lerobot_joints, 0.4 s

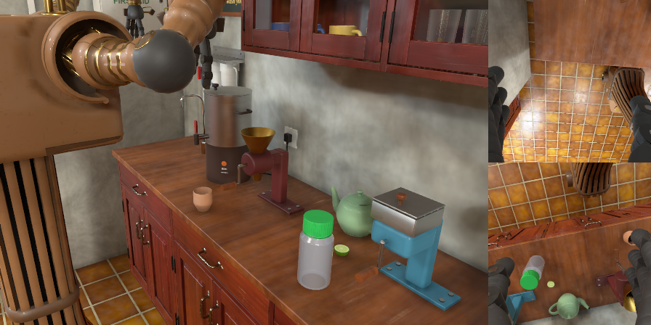R joints 41 92 136 -49 115 153, 267 -350 561, -10 10 -99, 11 99 9, 123, tips 0 -70 146, 23 70 147, 0 70 147, -23 70 147. L joints -31 132 49 -40 89 -119, 509 688 573, 0 0 -100, 0 -100 0, 126, tips 0 76 145, 23 -74 147, 0 -74 147, -23 -74 147. Torso joints 924. Camera -176 -1209 704, 52 77 -36, 83 -56 1
{"right_j1.pos": 41.0, "right_j2.pos": 91.7, "right_j3.pos": 135.5, "right_j4.pos": -48.7, "right_j5.pos": 114.9, "right_j6.pos": 152.6, "right_grip.pos": 97, "right_thumb_x.pos": 0.0, "right_thumb_y.pos": -70.1, "right_thumb_z.pos": 146.3, "right_index_x.pos": 23.0, "right_index_y.pos": 70.2, "right_index_z.pos": 147.3, "right_middle_x.pos": 0.0, "right_middle_y.pos": 70.2, "right_middle_z.pos": 147.3, "right_ring_x.pos": -23.0, "right_ring_y.pos": 70.2, "right_ring_z.pos": 147.3, "left_j1.pos": -30.8, "left_j2.pos": 131.9, "left_j3.pos": 49.1, "left_j4.pos": -39.8, "left_j5.pos": 89.3, "left_j6.pos": -119.2, "left_grip.pos": 100, "left_thumb_x.pos": 0.0, "left_thumb_y.pos": 75.8, "left_thumb_z.pos": 144.9, "left_index_x.pos": 23.0, "left_index_y.pos": -74.1, "left_index_z.pos": 146.5, "left_middle_x.pos": 0.0, "left_middle_y.pos": -74.1, "left_middle_z.pos": 146.5, "left_ring_x.pos": -23.0, "left_ring_y.pos": -74.1, "left_ring_z.pos": 146.5, "t1.pos": 924.5}

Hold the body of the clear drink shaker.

{"right_j1.pos": 20.9, "right_j2.pos": 95.7, "right_j3.pos": 120.1, "right_j4.pos": -52.3, "right_j5.pos": 104.7, "right_j6.pos": 144.1, "right_grip.pos": 92, "right_thumb_x.pos": 0.0, "right_thumb_y.pos": -71.0, "right_thumb_z.pos": 146.0, "right_index_x.pos": 23.0, "right_index_y.pos": 69.9, "right_index_z.pos": 146.1, "right_middle_x.pos": 0.0, "right_middle_y.pos": 69.9, "right_middle_z.pos": 146.1, "right_ring_x.pos": -23.0, "right_ring_y.pos": 69.9, "right_ring_z.pos": 146.1, "left_j1.pos": -31.0, "left_j2.pos": 131.9, "left_j3.pos": 49.1, "left_j4.pos": -39.7, "left_j5.pos": 89.2, "left_j6.pos": -119.2, "left_grip.pos": 100, "left_thumb_x.pos": 0.0, "left_thumb_y.pos": 75.7, "left_thumb_z.pos": 144.9, "left_index_x.pos": 23.0, "left_index_y.pos": -74.1, "left_index_z.pos": 146.5, "left_middle_x.pos": 0.0, "left_middle_y.pos": -74.1, "left_middle_z.pos": 146.5, "left_ring_x.pos": -23.0, "left_ring_y.pos": -74.1, "left_ring_z.pos": 146.5, "t1.pos": 925.4}
